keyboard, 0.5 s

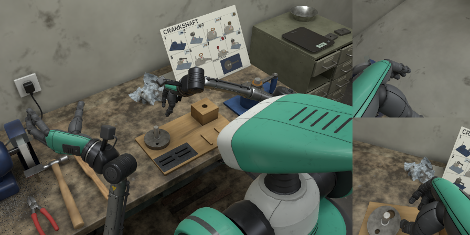R -64 776 932, -31 95 -7, -28 -3 96, 21, tips 15 21 124, 15 72 126, 7 44 74, -10 41 66, -21 40 59. L -306 515 625, -36 -17 92, 92 11 38, 96, tips 15 12 123, 21 -106 124, 4 -106 125, -13 -107 122, -28 -104 102. Base. Camera 938, -2 66 75, 100 3 0

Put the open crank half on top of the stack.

R> a21 f32 s10 k1 q6 l2
